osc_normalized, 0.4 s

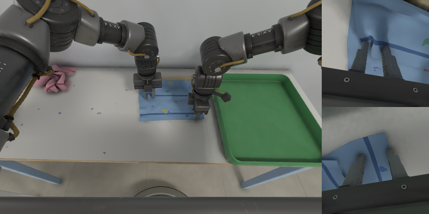R 480 -146 14, 0 0 -100, -100 2 0, 40. L 570 54 18, 0 0 -100, 8 -100 0, 26. Base. Head 0 55. Camera 122 0 567, 57 0 -82, 0 -100 0

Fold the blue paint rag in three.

[0.000, 0.000, 0.000, 0.000, 0.000, 0.000, 0.27, -0.003, 0.004, 0.003, 0.000, 0.000, 0.000, 0.65, 0.000, 0.000, 0.000, 0.000, 0.000]
